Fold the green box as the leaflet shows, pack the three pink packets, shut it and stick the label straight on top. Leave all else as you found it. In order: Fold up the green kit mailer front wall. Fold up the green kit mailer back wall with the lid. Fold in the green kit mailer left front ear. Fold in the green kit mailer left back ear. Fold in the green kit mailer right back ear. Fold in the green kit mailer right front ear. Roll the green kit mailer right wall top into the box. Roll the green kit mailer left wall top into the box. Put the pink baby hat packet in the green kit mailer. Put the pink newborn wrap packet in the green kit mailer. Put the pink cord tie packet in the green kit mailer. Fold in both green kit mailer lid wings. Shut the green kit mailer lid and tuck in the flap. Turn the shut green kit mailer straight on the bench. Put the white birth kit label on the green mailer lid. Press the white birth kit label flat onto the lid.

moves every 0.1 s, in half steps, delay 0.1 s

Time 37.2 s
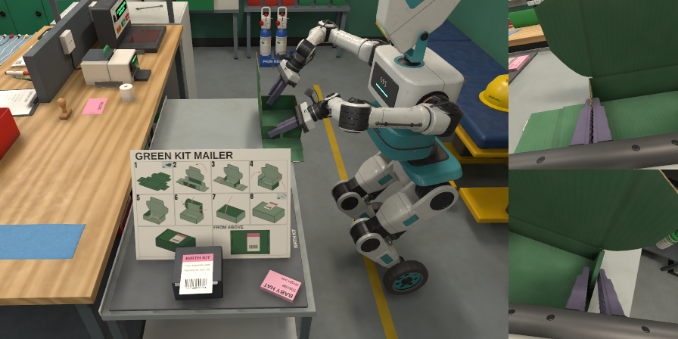C539 R512713625446584494485497599012e577664698 L512716569412548495495501600002e571656503

L561454497527498465500
L565442484540500463500
L557458466547506462500
L545478446551512463500
L538492431556514467500
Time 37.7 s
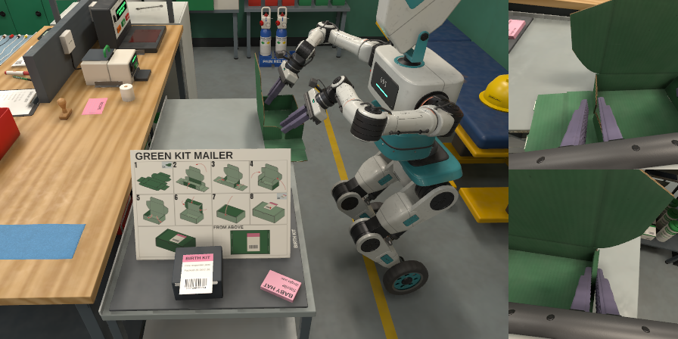C539 R511713625445583494489500599009e577665698 L526706563432571516491471595020e584654474

L535506423553516473500e632552360
L533518418549516477500
L530532416542514482500
L529546411535514486500
R501514501 L527552410532514489500
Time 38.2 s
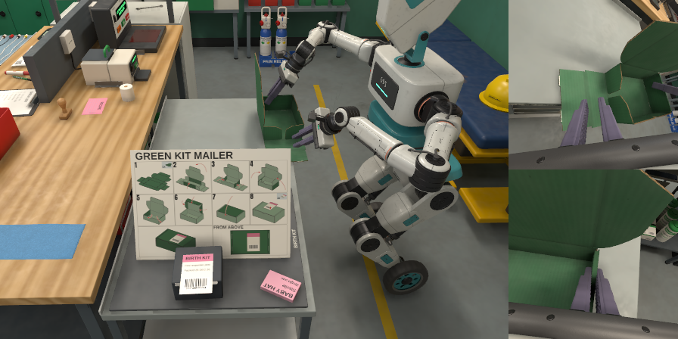C539 R511713625445583494489500599009e578665698 L536711541453568556492433574020e621669446

L526548414531512491500
L516528449518508495500
L505508486
hold
L500502503500500500500
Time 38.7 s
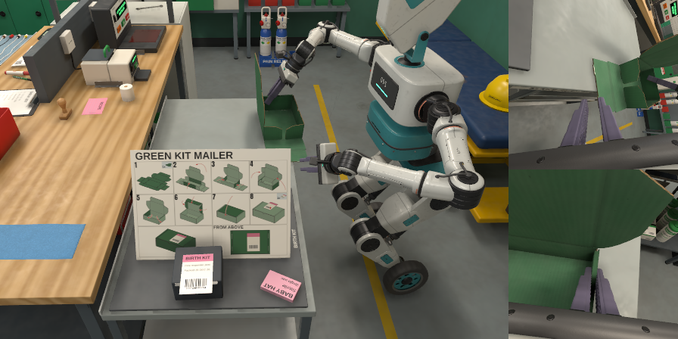C539 R511713625445583494489500599009e578665698 L540718526460558571493421561020e633673443

hold
hold
hold
hold
R500514500503500497500 L499534510510500501500
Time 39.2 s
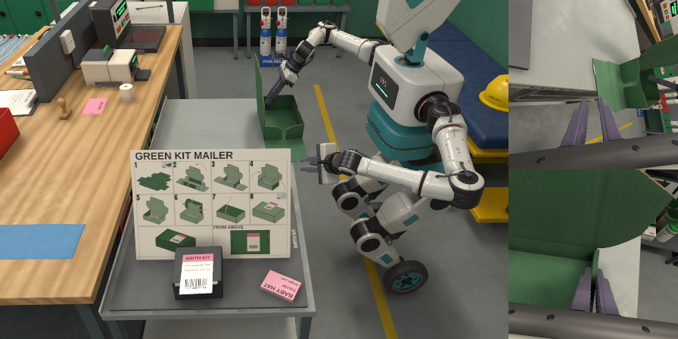C539 R511713625445583494489500599009e578665698 L540719526460558571493421561020e633673443

R500514500506500497500 L498566520520502502500
L495568537518500501500
R501516501503498497500 L492546555513500501500
L495508558
L497470550503500500504
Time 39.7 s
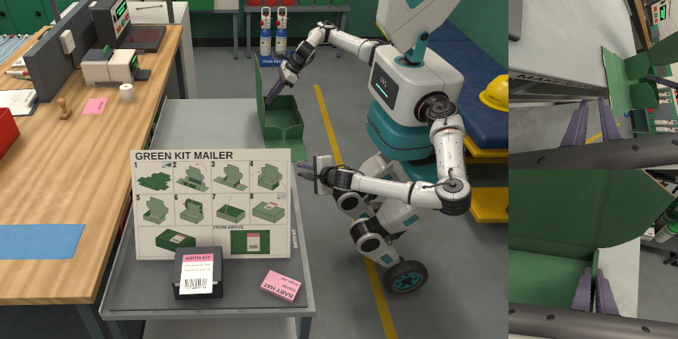C539 R510713625445583495489499599009e577664697 L539731538460548578495413550020e627681445

L497438538500500500500
L495420528497500503528e484458499
L491420527489504512500e480454501
L485428533479510522534e469462507
L478442537470518532500
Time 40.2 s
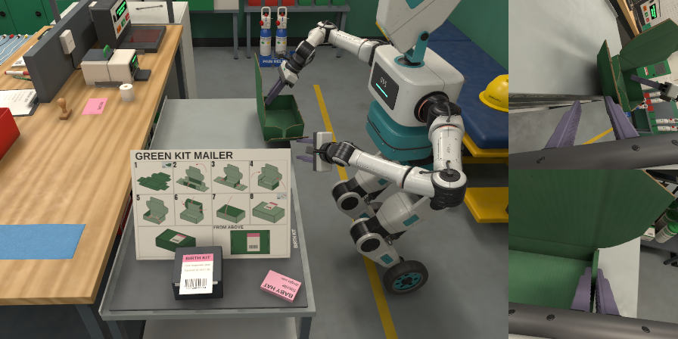C539 R510713625445583494489499599009e577665697 L537711547459550576504418557066e621671446

L470456540464524538506
L466468545463530536500
L463474551461532532500
L463484559461532527500
R501516501503498497500 L464496565462530519500
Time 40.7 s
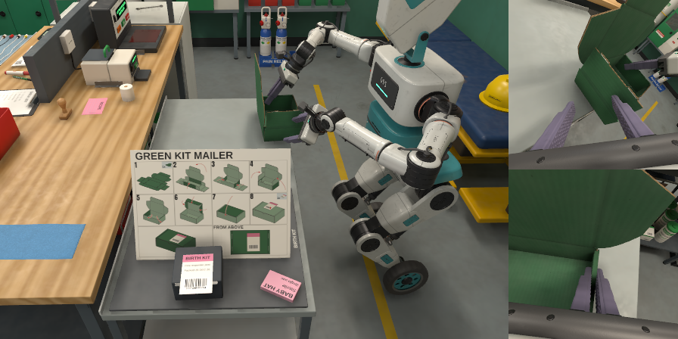C539 R510713625444583495489499599009e577665697 L529702560461563567546451574072e601662456

L465516569472524506500
L469530567479516496500
L479532546473508505503
L489530520462504519500e472450547
L494524503453500527500
